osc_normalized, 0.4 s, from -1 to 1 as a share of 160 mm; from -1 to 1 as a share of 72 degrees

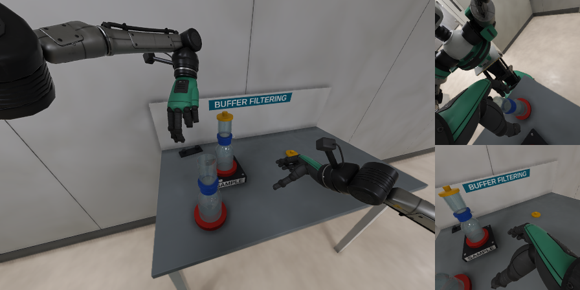R 511 -152 191, 22 67 -71, 95 -32 0, 96, tips 15 -12 123, 21 106 124, 4 106 125, -12 107 122, -28 102 103. L 518 149 338, 14 1 -99, 99 1 14, 71, tips 15 -4 124, 23 -90 125, 6 -89 125, -10 -40 66, -21 -40 59. Base. Camera 148 7 532, 83 9 -55, 10 -99 -1

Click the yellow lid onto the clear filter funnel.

[0.000, 0.000, 0.000, 0.000, 0.000, 0.000, -1.00, 0.000, 0.000, 0.000, 0.000, 0.000, 0.000, 0.000, 0.000, 0.000, 0.000, 0.000, 0.000, 0.000, 0.000, 0.000, 0.000, 0.000, 0.000, 0.000, 0.000, 0.000, -0.48, 0.000, 0.000, 0.000, 0.000, 0.000, 0.000, 0.000, 0.000, 0.000, 0.000, 0.000, 0.000, 0.000, 0.000, 0.000, 0.256, -0.527, 0.165]
